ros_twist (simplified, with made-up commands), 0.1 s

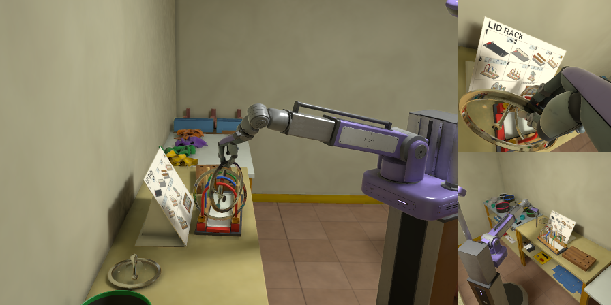R 708 -217 1158, 1 -5 -100, 33 -94 5, 0, tips 14 44 120, 23 58 122, 6 59 122, -8 28 64, -17 31 56. Base. Camera 1443 1068 1659, -48 -83 -29, -87 49 2

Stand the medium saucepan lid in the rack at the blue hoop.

twist: {linear: {x: -0.075, y: -0.153, z: 0.169}, angular: {x: -0.09, y: -0.11, z: -0.59}}
gripper: {position: 0.000}
thumb: {thumb_x: 0.000, thumb_y: 0.000, thumb_z: 0.000}
index: {index_x: 0.000, index_y: 0.000, index_z: 0.000}
middle: {middle_x: 0.000, middle_y: 0.000, middle_z: 0.000}
ring: {ring_x: 0.000, ring_y: 0.000, ring_z: 0.000}
little: {little_x: 0.000, little_y: 0.000, little_z: 0.000}
cmd_vel: {linear: {x: 0.000, y: 0.000}, angular: {z: 0.00}}
